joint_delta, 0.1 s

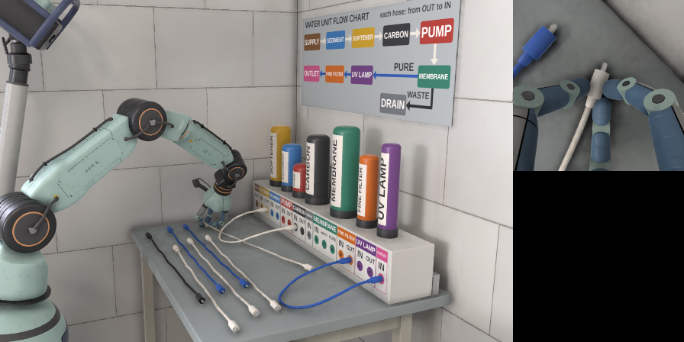R joints -19 38 75 33 61 -12, 506 315 13, -18 50 -85, 97 24 -6, 11, tips 0 -18 146, 11 7 146, -6 7 142. Torso joints 128. Base. Camera 4 -1270 523, 39 90 -20, 92 -39 0

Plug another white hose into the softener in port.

R498508501501493496514t500533477i464479463m529480472 B500500500
